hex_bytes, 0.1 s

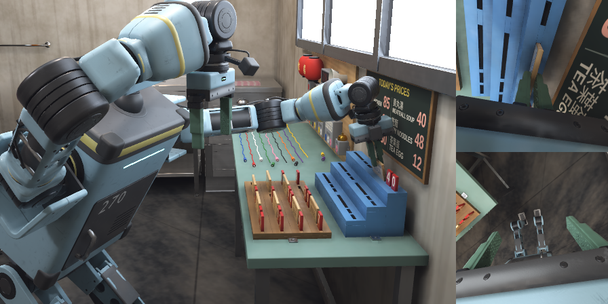R -31 208 868, 0 100 0, -41 0 -91, 110. L 423 390 1291, 25 97 1, 97 -25 2, 7. Base. Camera 541, 0 27 96, 100 1 0

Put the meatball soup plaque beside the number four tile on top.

800800800800800800000807817816800800800F0D800800800
